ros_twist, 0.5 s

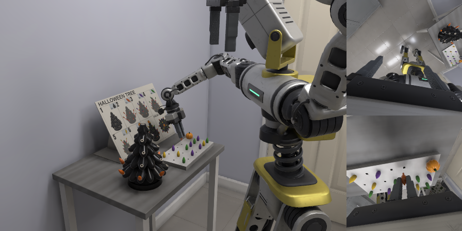R 246 -512 73, -29 21 -93, -57 -82 0, 12. L 280 195 591, 0 0 -100, 0 -100 0, 110. Base. Camera 480 864 669, -13 -93 -34, -99 14 0

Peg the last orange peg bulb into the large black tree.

right_twist: {linear: {x: 0.070, y: 0.176, z: 0.053}, angular: {x: -0.02, y: -0.42, z: 0.07}}
right_gripper: {position: 0.000}
left_twist: {linear: {x: 0.000, y: 0.000, z: 0.000}, angular: {x: 0.00, y: 0.00, z: 0.00}}
left_gripper: {position: 0.110}
cmd_vel: {linear: {x: 0.000, y: 0.000}, angular: {z: 0.000}}
